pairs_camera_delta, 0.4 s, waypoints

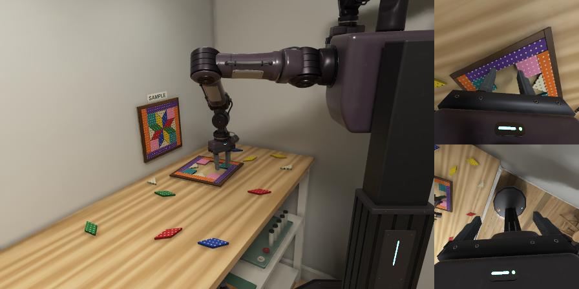R 482 -322 1035, 4 94 33, 100 -1 -8, 110. L 23 93 1186, 3 94 33, -84 21 -50, 44. Base. Camera 528, -4 -94 -33

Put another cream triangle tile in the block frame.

R: position x=-1 y=+0 z=+0 | L: position x=+101 y=-9 z=+12 rotation rx=+0.8 ry=+29.9 rz=+10.2 | base forward=+0 left=+0 turn_left=+0.0
